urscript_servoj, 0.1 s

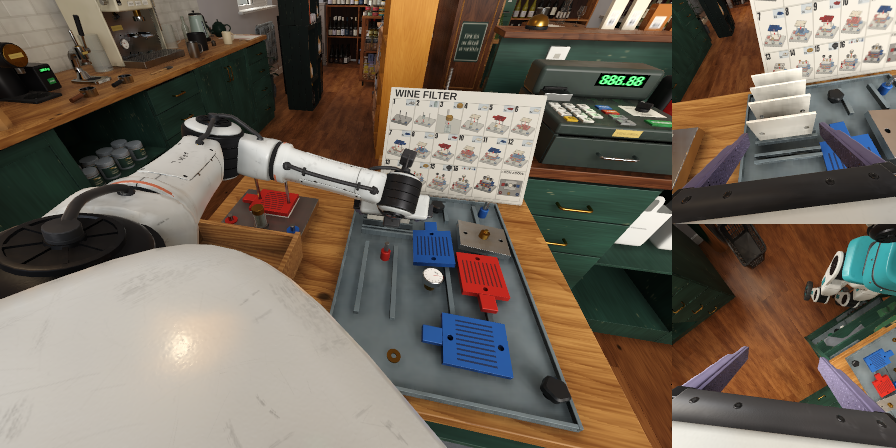R joints 170 54 -141 83 126 -115 17, 360 -421 419, 0 0 -100, 0 100 0, 128. L joints 73 63 -89 109 33 -83 -82, 549 431 61, 51 49 -71, 68 -73 -1, 128. Torso joints 387. Base. Head 54 41. Camera 120 68 504, 44 61 -66, 81 -59 0
servoj([2.9596, 0.9386, -2.4628, 1.4429, 2.1999, -2.0130, 0.3004]) # right
rq_move(0) # right
servoj([1.2743, 1.0948, -1.5556, 1.8986, 0.5682, -1.4455, -1.4379]) # left
rq_move(0) # left
set_torso([0.387])
set_base([0.000, 0.000, 0.0000])
set_head([0.9427, 0.7214])

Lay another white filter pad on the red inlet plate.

servoj([1.2644, 1.0945, -1.5596, 1.8766, 0.5595, -1.4153, -1.4465]) # left
rq_move(80) # left
set_base([0.000, 0.000, -0.0002])
